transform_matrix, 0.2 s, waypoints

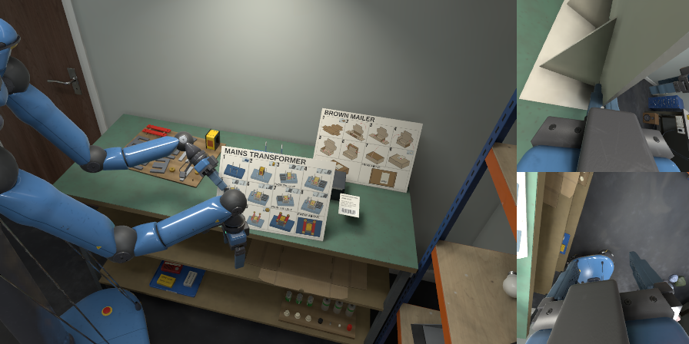R 590 -242 981, 0 0 -100, 0 -100 0, 94. L 650 48 995, 46 -69 -56, -47 -73 50, 7. Base. Camera 358 -918 1936, 31 69 -65, 92 -38 4
right matrix: 1.000 0.000 -0.001 0.590 0.000 -1.000 0.000 -0.242 -0.001 0.000 -1.000 0.981; gripper: 0.094
left matrix: 0.753 -0.470 0.460 0.650 -0.035 -0.727 -0.685 0.048 0.657 0.500 -0.564 0.995; gripper: 0.007
base: 0.000 0.000 0.000

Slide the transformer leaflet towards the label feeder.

right matrix: 1.000 0.000 -0.001 0.590 0.000 -1.000 0.000 -0.242 -0.001 0.000 -1.000 0.982
left matrix: 0.745 -0.508 0.432 0.673 -0.067 -0.701 -0.710 -0.005 0.664 0.500 -0.556 0.996; gripper: 0.000
